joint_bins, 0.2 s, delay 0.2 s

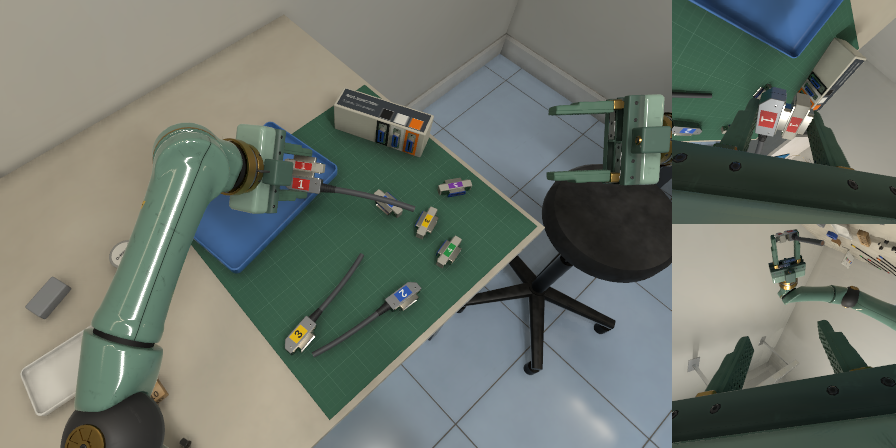R joints 99 24 -59 54 -50 81 -135, 693 -52 1044, -5 100 5, -81 -1 -59, 72. L joints 114 50 -77 70 132 -83 113, 722 292 952, 42 -51 -75, 81 -16 56, 52. Torso joints 134. Camera 335 233 1526, 46 1 -89, -2 -100 -2

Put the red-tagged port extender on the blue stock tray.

128 128 128 128 128 128 128 166 130 129 122 121 126 125 150 28 128
